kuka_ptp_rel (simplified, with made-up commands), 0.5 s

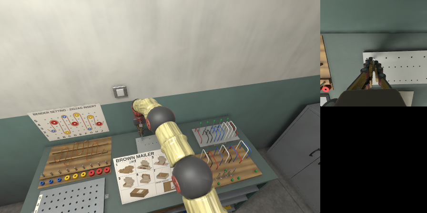R joints -9 58 17 51 0 54 8, 801 123 974, 0 0 -100, 0 -100 0, 4. Torso joints 399. Base. Camera 64 172 1897, 72 -19 -67, -25 -97 0

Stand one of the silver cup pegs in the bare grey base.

PTP_REL {A1 0.01, A2 0.67, A3 0.12, A4 -0.34, A5 0.00, A6 -0.43, A7 -0.01}
GRIP(0.2)
